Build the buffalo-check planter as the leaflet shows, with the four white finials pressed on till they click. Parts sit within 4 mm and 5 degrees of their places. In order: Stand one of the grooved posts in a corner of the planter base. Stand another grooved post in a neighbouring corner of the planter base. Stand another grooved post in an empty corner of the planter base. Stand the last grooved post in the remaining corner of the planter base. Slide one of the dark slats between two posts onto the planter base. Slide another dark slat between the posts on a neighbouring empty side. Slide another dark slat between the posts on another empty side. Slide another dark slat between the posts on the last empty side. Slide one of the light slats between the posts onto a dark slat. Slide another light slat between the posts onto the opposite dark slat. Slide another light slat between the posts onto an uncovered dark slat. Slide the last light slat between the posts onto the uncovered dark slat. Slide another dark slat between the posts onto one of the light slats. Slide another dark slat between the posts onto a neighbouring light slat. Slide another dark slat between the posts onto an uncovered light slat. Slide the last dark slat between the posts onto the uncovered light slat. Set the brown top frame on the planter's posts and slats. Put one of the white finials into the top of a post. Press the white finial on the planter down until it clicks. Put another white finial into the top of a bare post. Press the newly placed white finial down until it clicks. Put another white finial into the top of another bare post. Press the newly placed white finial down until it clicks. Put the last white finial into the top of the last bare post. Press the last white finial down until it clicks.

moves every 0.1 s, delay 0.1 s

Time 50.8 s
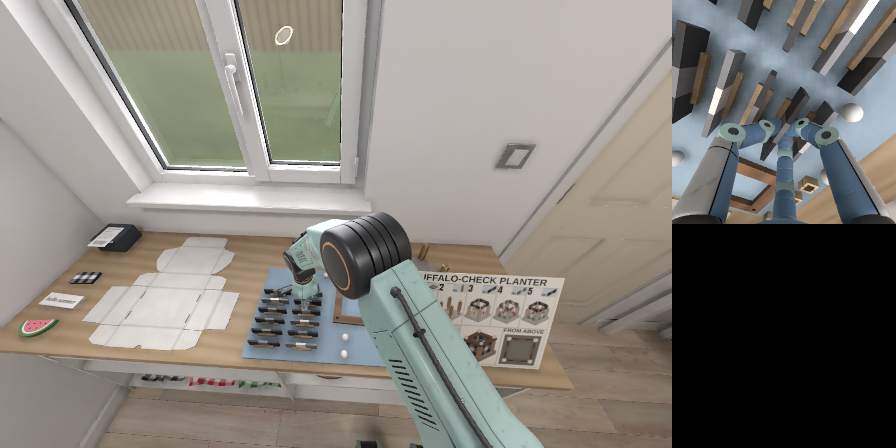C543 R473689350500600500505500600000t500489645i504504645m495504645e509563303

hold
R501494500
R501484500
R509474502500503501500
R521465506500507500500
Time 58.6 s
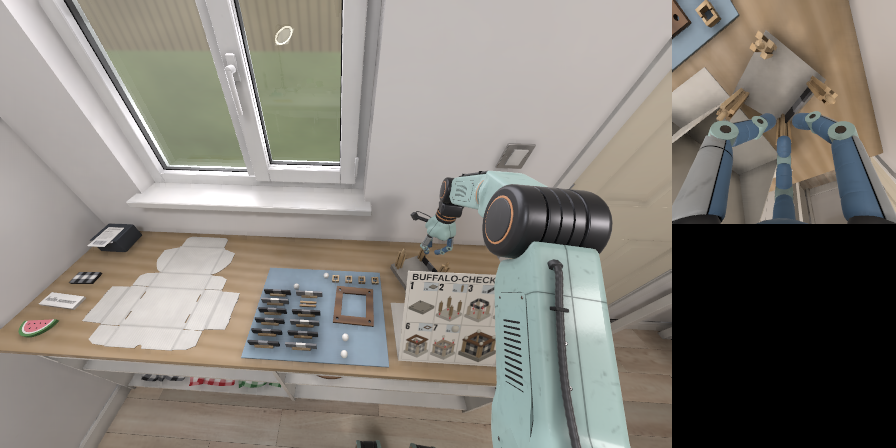C543 R579655380501600500587499549024t500480647i517510647m483510646e565550305

R449501482500486501500
R450504482499486501500
R450507482499486501500
R449508481499486500500
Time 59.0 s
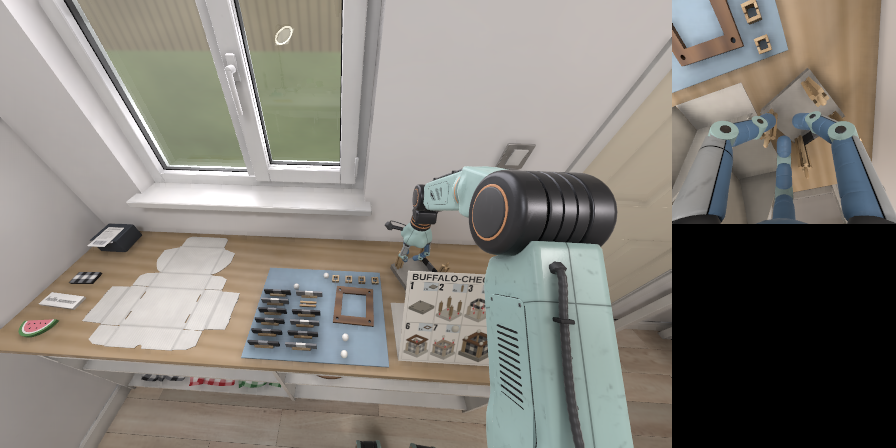C543 R557656372500600500574500567024t500480647i517510647m483510646e554543301

R449508482500486500500
R449510482500486501500
R449511482500486501500
R450511482500485501500
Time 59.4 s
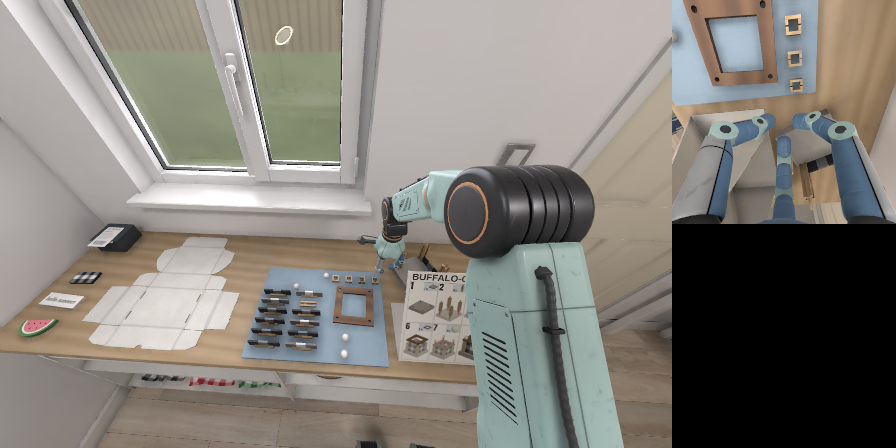C543 R535660364501600500559500581024t500480647i517510647m483510646e544540299

R450512481500485501500
R450513482500486500500
R450514482500486500500
R451514482500486501500
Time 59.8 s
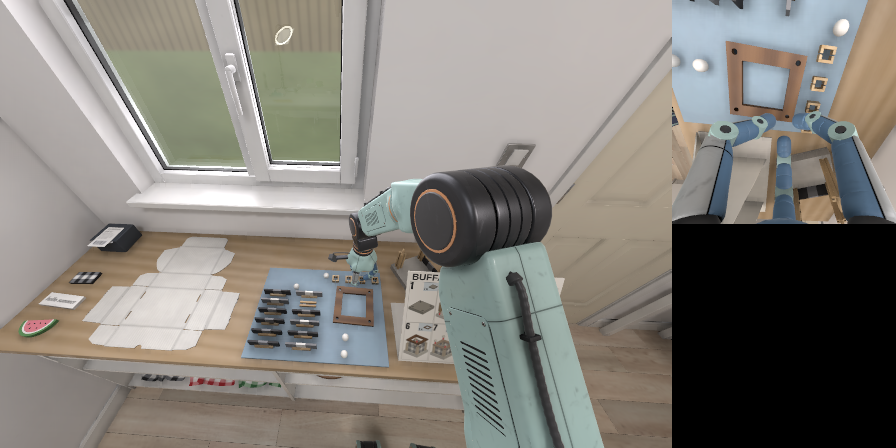C543 R514666356501600500540499592024t500480647i517510647m483510646e534541298

R451515482499486501500
R451515482499486501500
R451515482500486501500
R452516482500486500500
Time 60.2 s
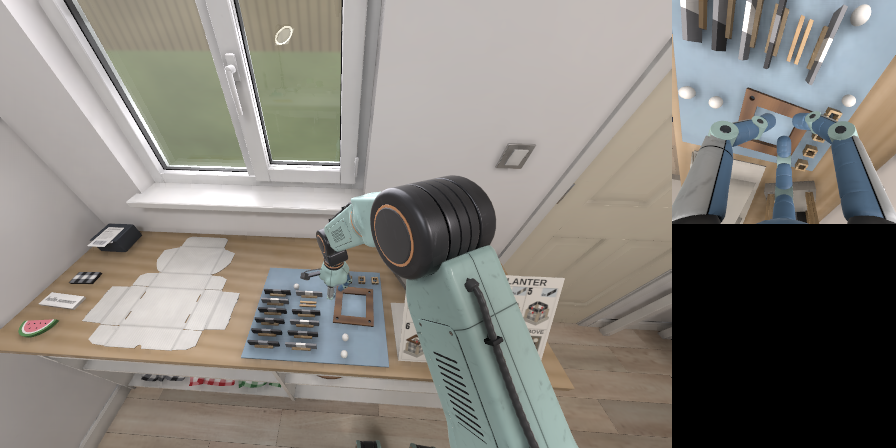C543 R492672348500600500520500598024t500480647i517510647m483510646e522545297

R452517483500487500500
R459516485500490501500
R469514489
R481510493
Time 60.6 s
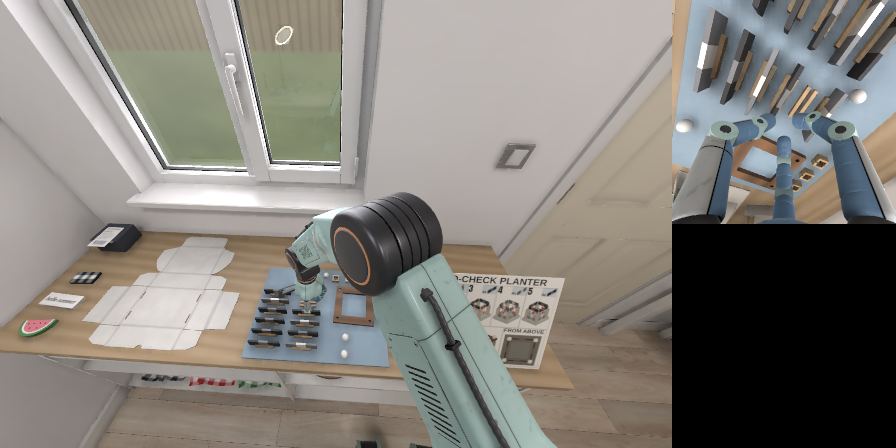C543 R475679342500600500505500600024t500480647i517510647m483510646e511551297

R492504497
R499501499
hold
hold
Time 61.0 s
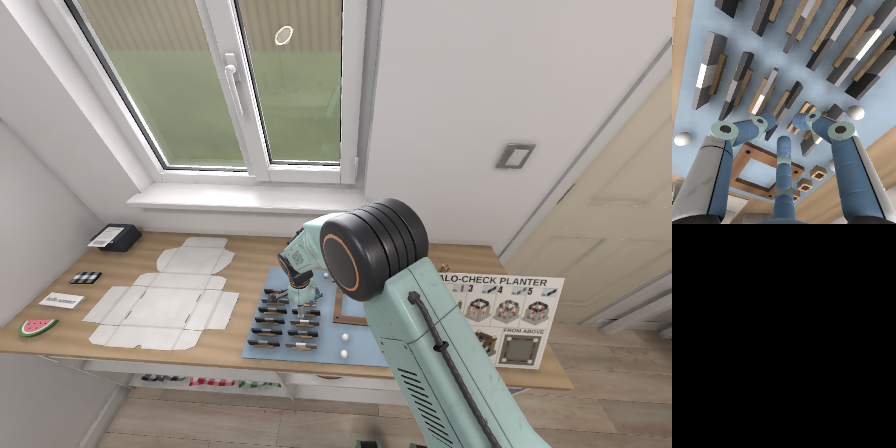C543 R473680341500600500505500600024t500480647i517510647m483510646e510552297

hold
R500505500
R500510500
R500515501
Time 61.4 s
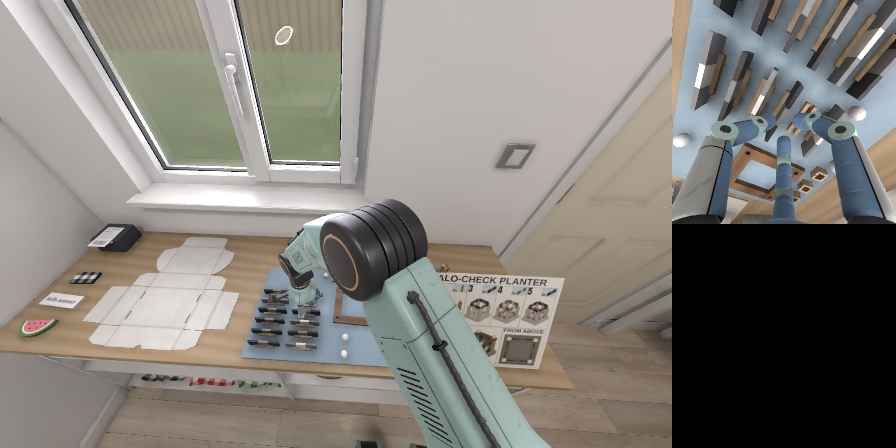C543 R473682341500600500505500600024t500480647i517510647m483510646e509554297

R501517501
R501516500
R500512500
R500506500
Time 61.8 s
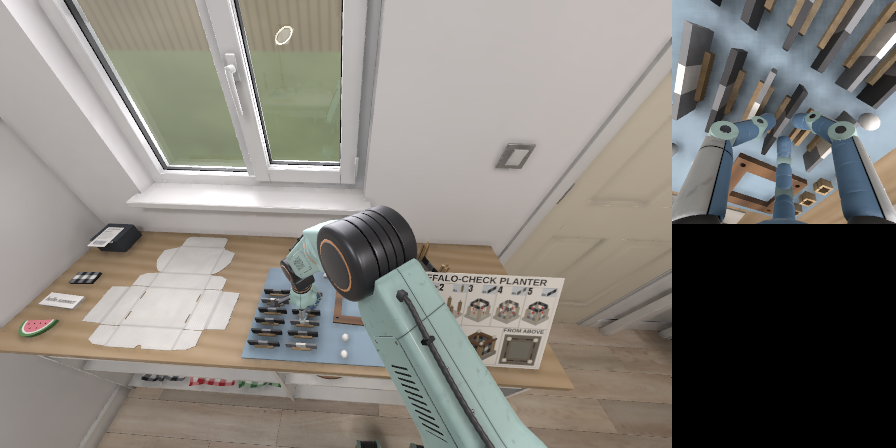C543 R473689341500600500505500600024t500480647i517510647m483510646e508558299

hold
R500500500
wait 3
Rt500506500i496498500m504498500
hold
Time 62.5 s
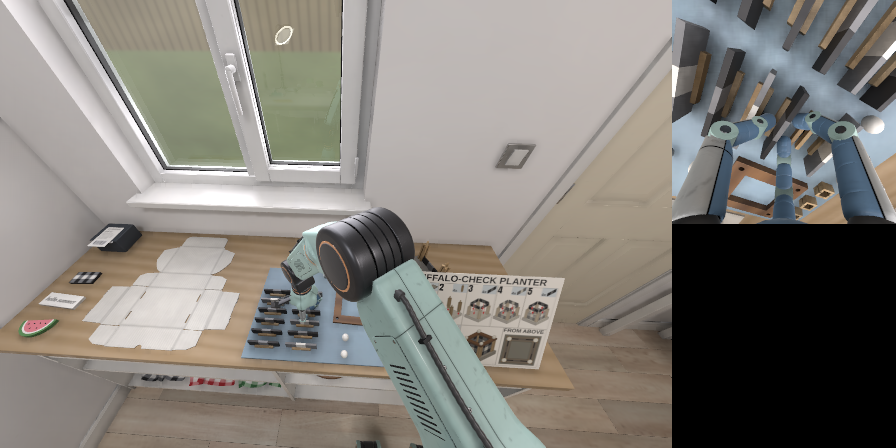C543 R473689341500600500505500600022t500481647i517510647m483510646e508558300

Rt500506500i495497500m504498500
Rt500506500i495497500m504498500
Rt500506500i495497500m504498500
Rt500501499i495497499m504497500
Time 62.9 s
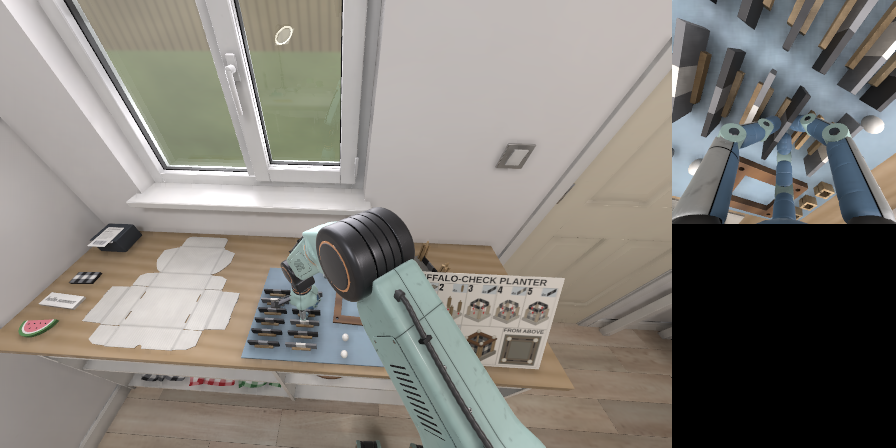C543 R473689341500600500505500600011t500488648i512507647m488508647e508558300

Rt500500499i495496499m500499500
Ri495496499
Rt500510496i492494495m509494495
Rt500525485i476485480m527484480
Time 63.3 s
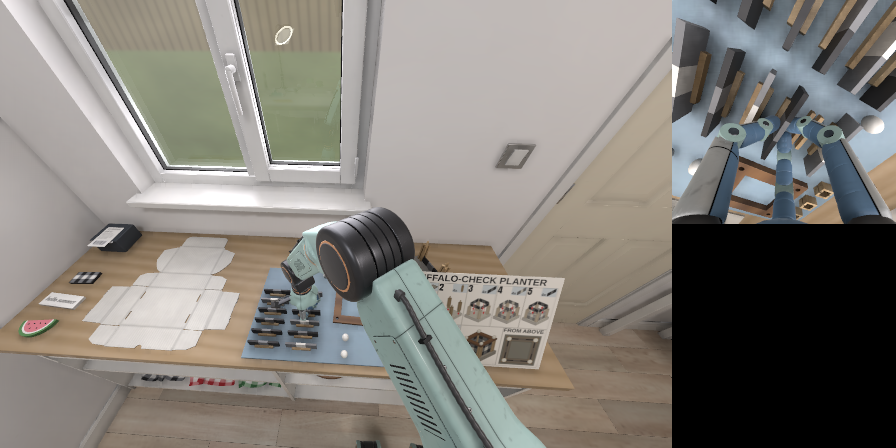C543 R473689341500600500505500600007t500487647i507505647m490506646e508558300

Rt500536473i465478461m538478462
Rt500538468i464476456m536477458
Rt500537470i463477456m536477458
Rt500536471
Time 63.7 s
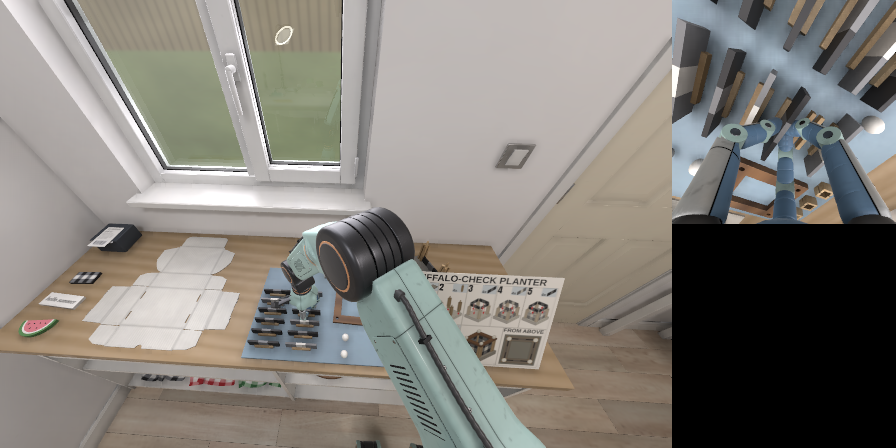C543 R473689341500600500505500600000t500490646i505505645m495505644e508558300

hold
hold
R501490501
R503481503
R511474511501499500500
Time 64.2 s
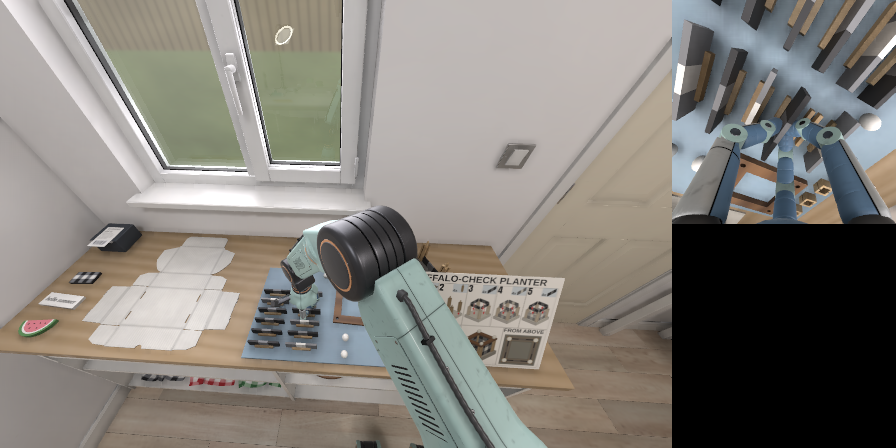C543 R474685342500600500505500600000t500490646i504505645m495505644e509556299

R521471518500498500500
R530473524500496500500
R536476526500495500500
R540478526500495499500
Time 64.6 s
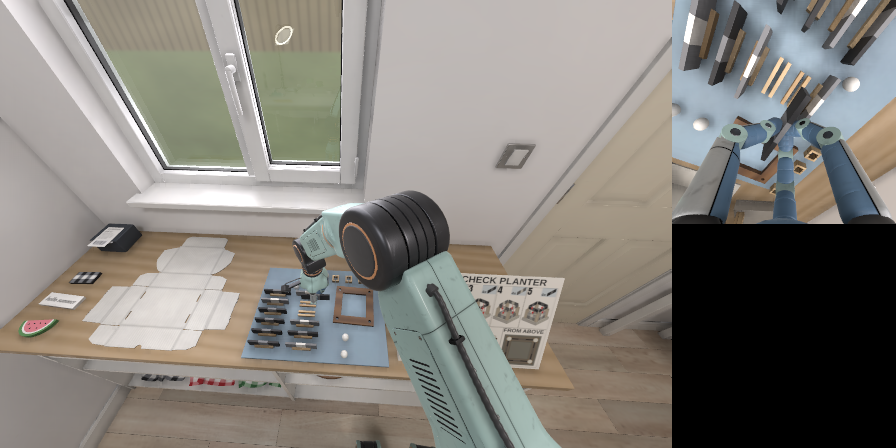C543 R485674351499600500500500600000t500490646i504505645m495505644e518549299

R542480525500494499500
R543482524500494500500
R545484522500495500500
R547485520500495499500
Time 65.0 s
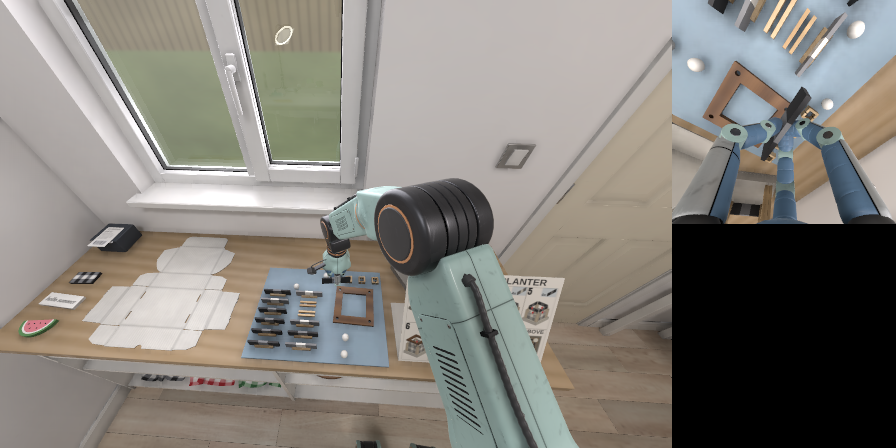C543 R504666361499600500492500600000t500490646i504505645m495505644e529546300

R547486518500495499500
R547486516500494499500
R549486514500494500500
R550488512500495500500
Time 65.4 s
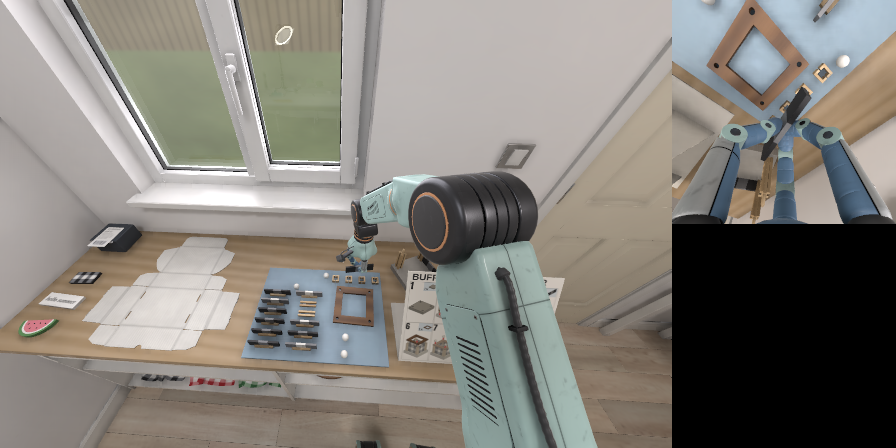C543 R525660368499600500483500599000t500490646i504505645m495505644e540544301

R550490510500495499500
R551490507500494499500
R551490505500495499500
R552491503500495499500
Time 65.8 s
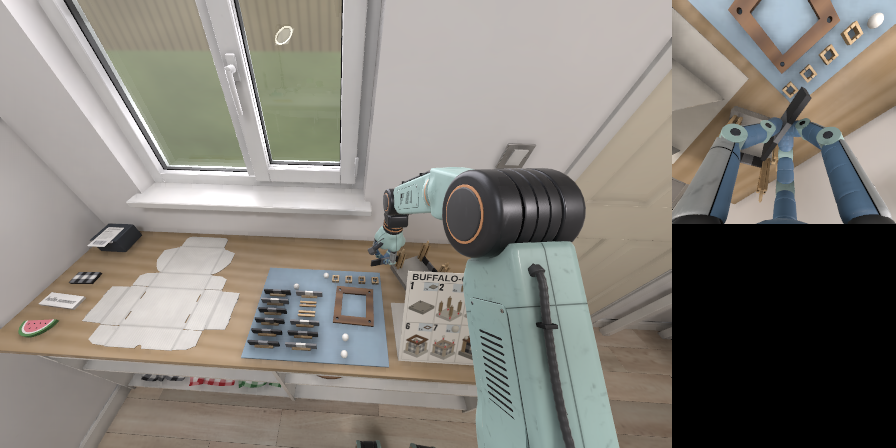C543 R547655372499600500475500597000t500490646i504505645m495505644e550542301

R552494500500495500500
R551495498500495500500
R551496496500494499500
R551499493500494499500
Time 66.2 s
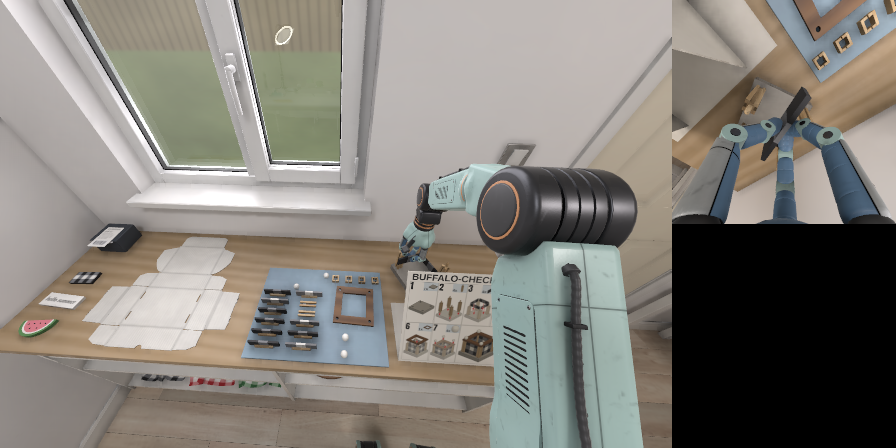C543 R569653371499600500467500595000t500490646i504505645m495505644e560541300

R547503491500496499500
R535507492500498500500
R522510494
R510508497
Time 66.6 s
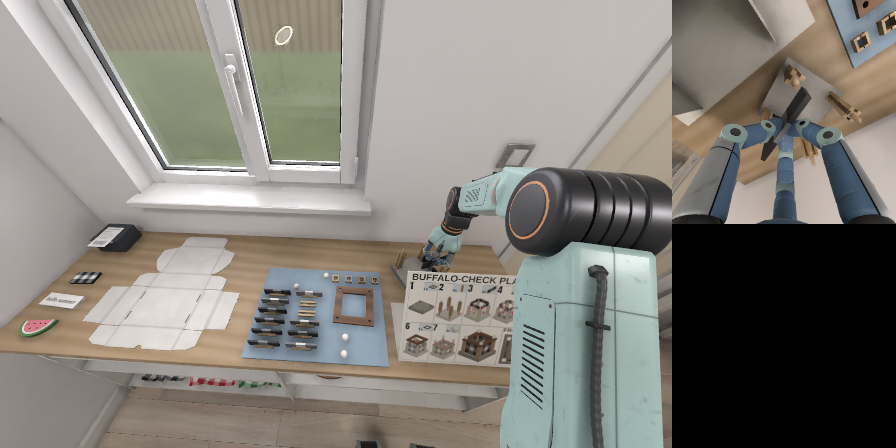C543 R584655368499600500464499593000t500490646i504505645m495505644e568542299

R503503498500500499500
R500500499
hold
hold
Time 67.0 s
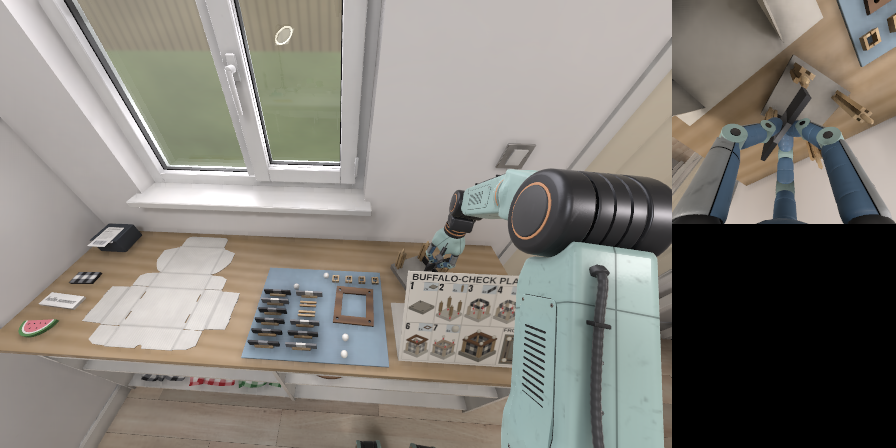C543 R586656367499600500464500593000t500490646i504505645m495505644e568542299

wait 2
R500506500
R500512501
R500514501
R500512500
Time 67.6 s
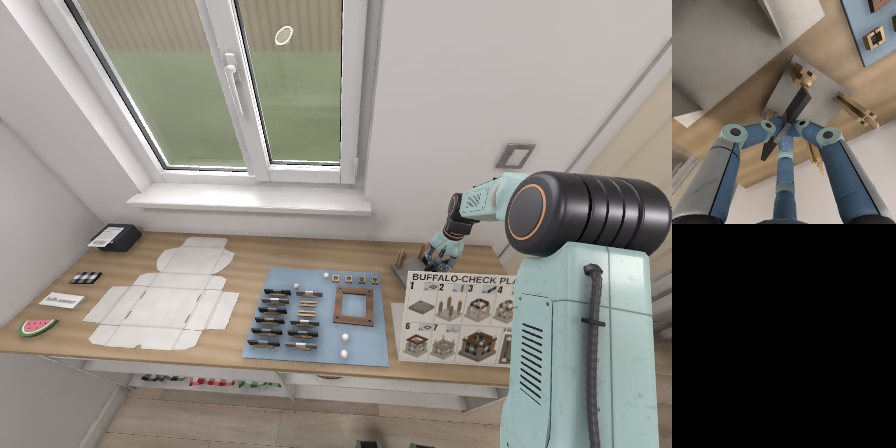C543 R586660368499600500464500593000t500490646i504505645m495505644e568545301

R500511499
R500510500
R500511500
R500513500
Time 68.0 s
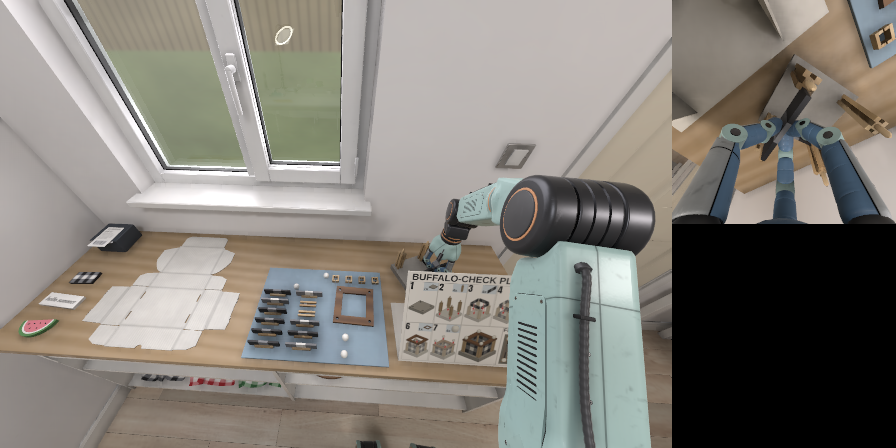C543 R586665368499600500464500593000t500490646i504505645m495505644e569547302

R500520500
R500528501
R499532500
R500531500
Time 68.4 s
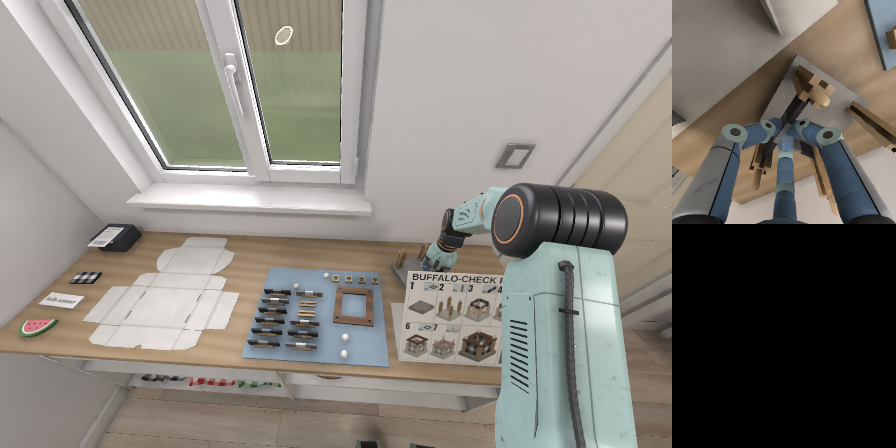C543 R585676368499600500464500593000t500490646i504505645m495505644e570553306

R500526500
R500519500
R500512500
R500508500
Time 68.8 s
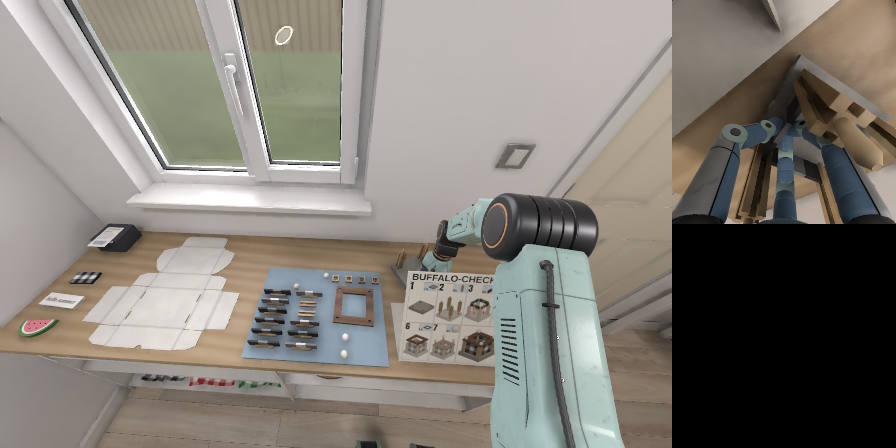C543 R585685368499600500464500593000t500490646i504505645m495505644e571559309

hold
R500501500
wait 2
Rt500520488i478486482m521486483
Rt500501500i499500500m501500500
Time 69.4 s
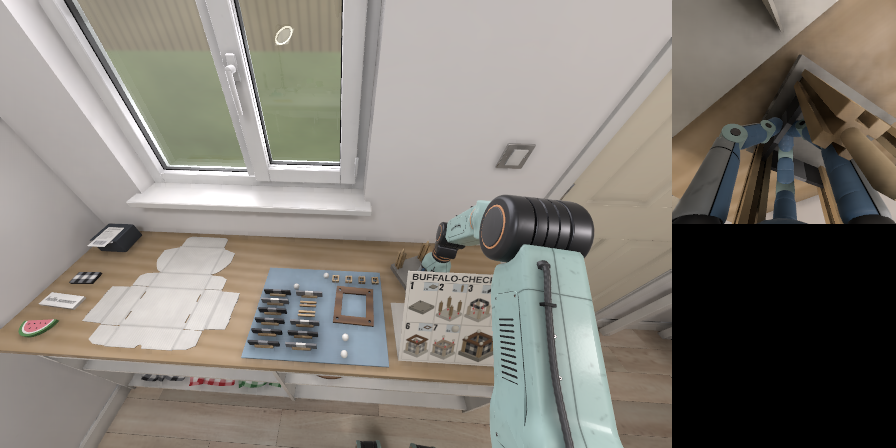C543 R585686368500600500464500593000t500490646i505506645m495506644e571559310

Rt500498500i502501500m498501500
Rt500496500i503502500m497502500
Rt500492499i508503500m493503500
Rt500491500i508503501m492502501
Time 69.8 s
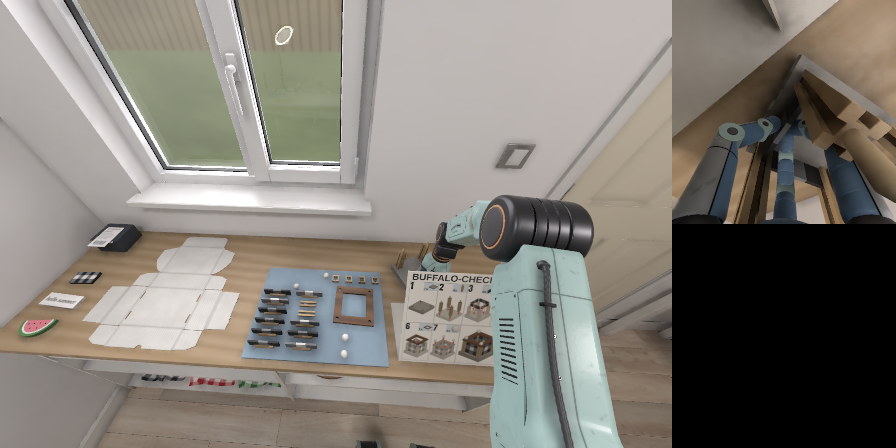C543 R585686368499600500464500593010t500485646i508508645m491508645e571559310

Rt500495500i508502501
Ri505501501m495501502
Rm497501501
hold
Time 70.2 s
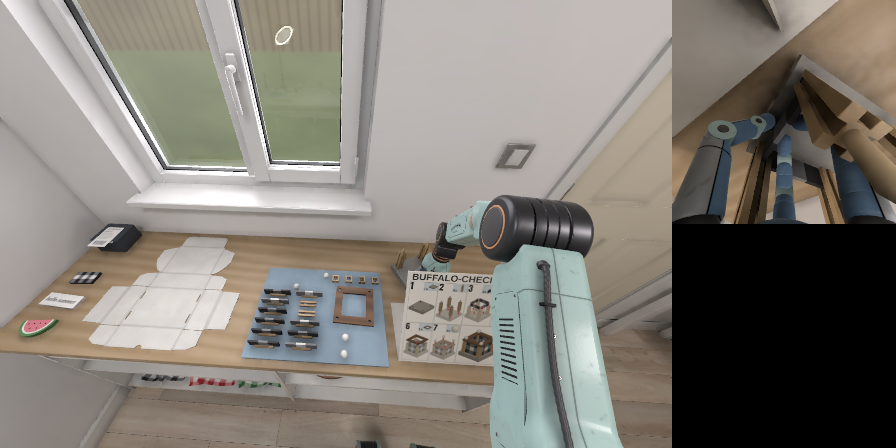C543 R585686368499600500464500593023t500480646i517510646m483510646e571559310

Ri501500500
Rm499500500
hold
R500494500
R500484500
R500470500
R500456500
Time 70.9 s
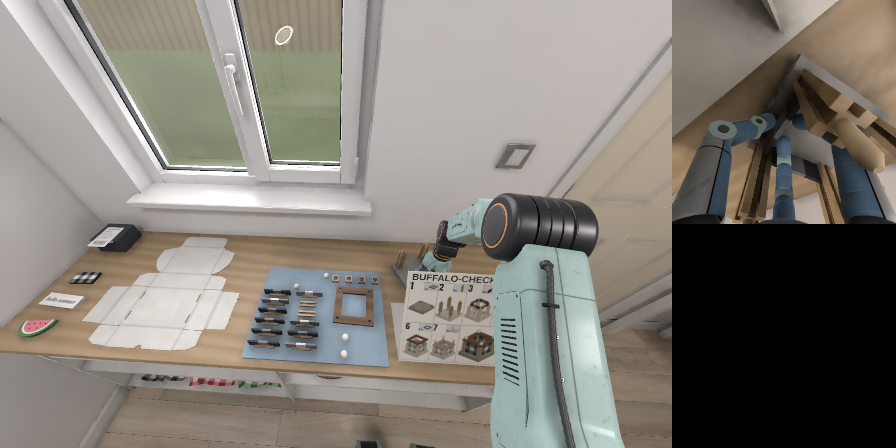C543 R585681368499600500464500593024t500480646i517510646m483510646e570555307

R499448499
R497445500
R488449501499501500500
R474456503499503500500
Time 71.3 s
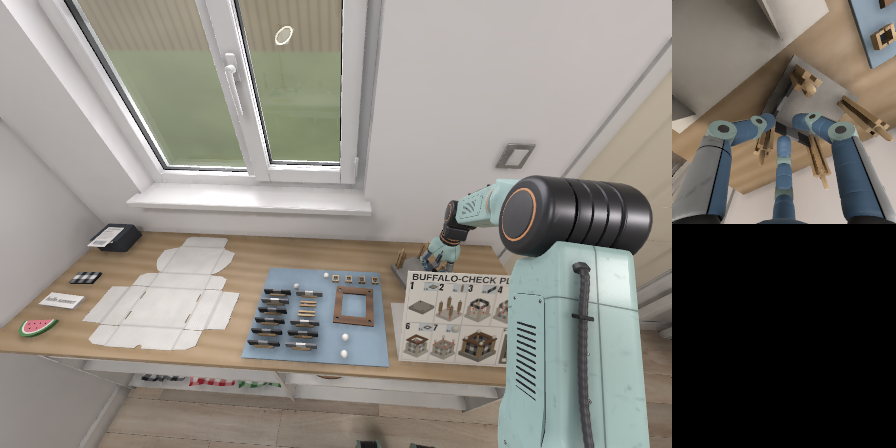C543 R584659368500600501464499593024t500480646i517510646m483510646e567542299

R462467503500505500500
R452478501500505500500
R447488499499505500500
R446496497500505500500
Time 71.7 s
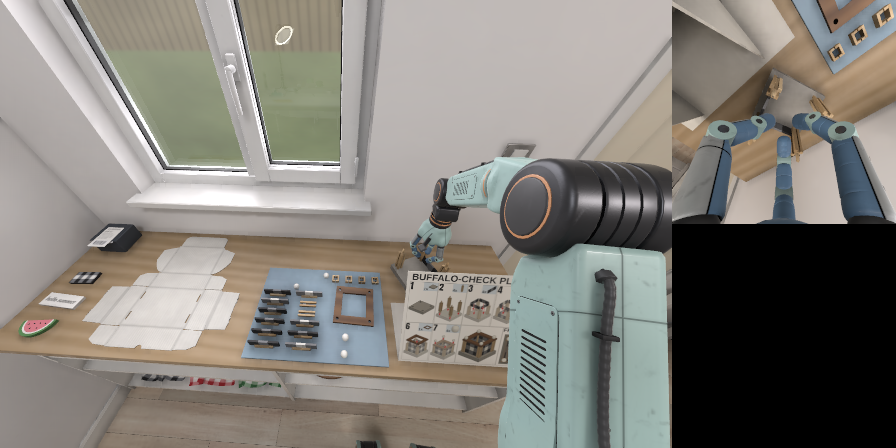C543 R567646368500600500470500595024t500480646i517510646m483510646e557536295

R446502494500505501500
R446506491500505501500
R448510489500505501500
R448512487500505501500
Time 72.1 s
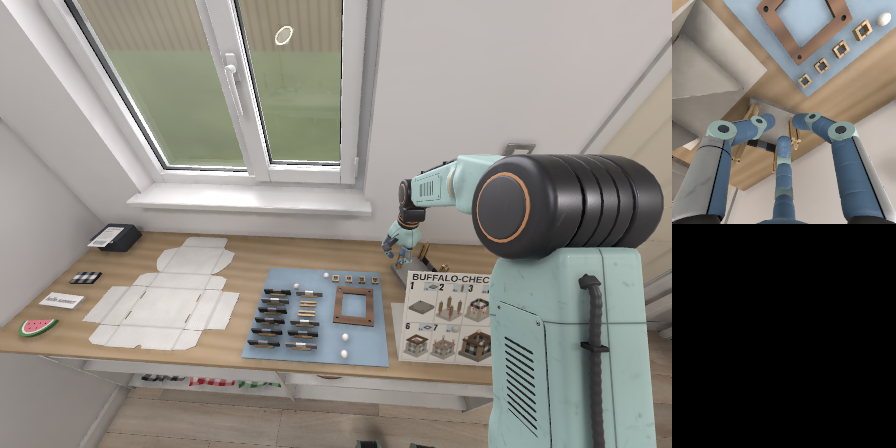C543 R544647365500600500477500597024t500480646i517510646m483510646e548535294

R448514485500506501500
R450515483500505500500
R451516481500505500500
R452518479500505501500
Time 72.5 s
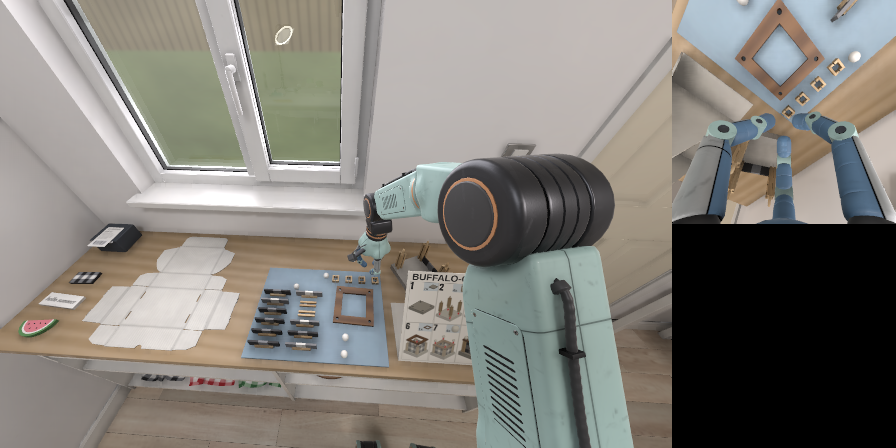C543 R522653358501600500485500599024t500480646i517510646m483510646e538535293

R453519478500505501500
R455519476500505501500
R456520474500505501500
R458521472500505501500
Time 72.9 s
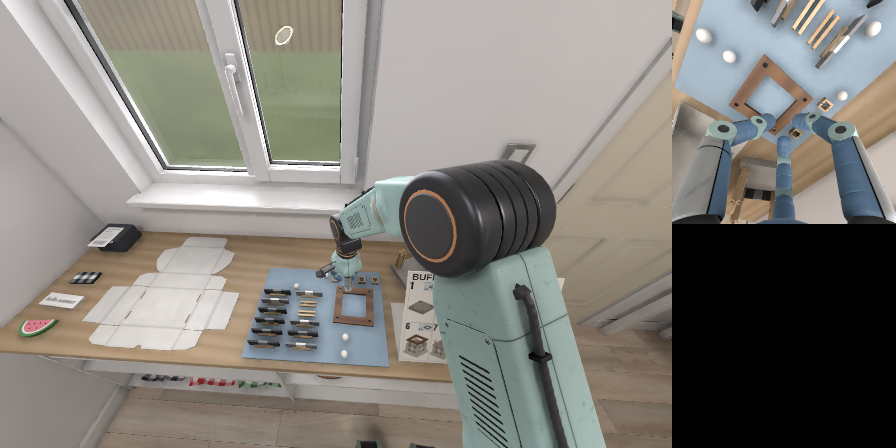C543 R502661348500600501493500600024t500480646i517510646m483510646e527538292

R459522471500505501500
R461522469499505501500
R462523467499505500500
R464524467500505500500
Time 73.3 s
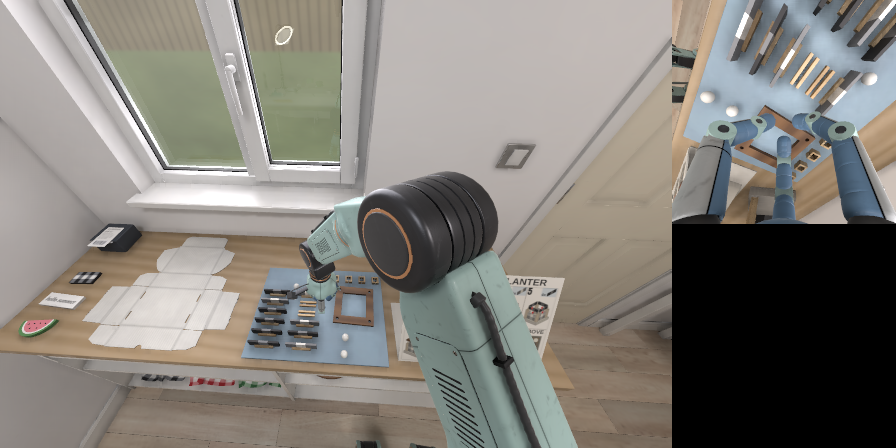C543 R484671335500600500501500600024t500480646i517510646m483510646e516541291

R470522470500504501500
R479517477
R488511486
R495505494
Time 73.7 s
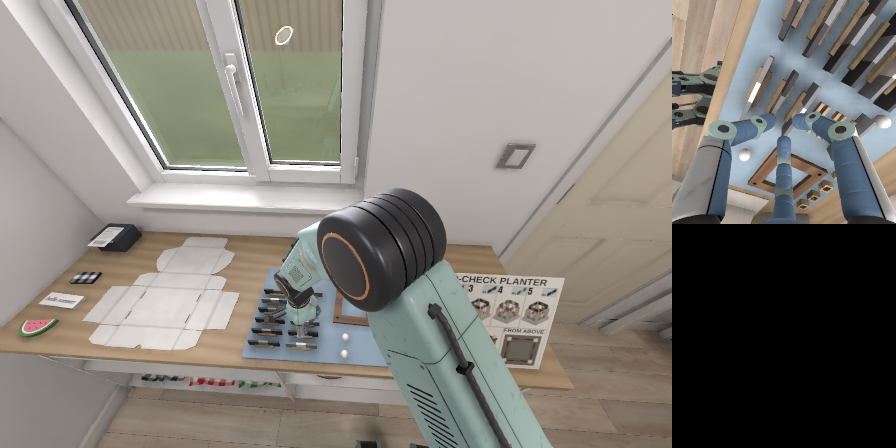C543 R473679324500600500505500600024t500480646i517510646m483510646e508545290

hold
R500500500
hold
hold
hold
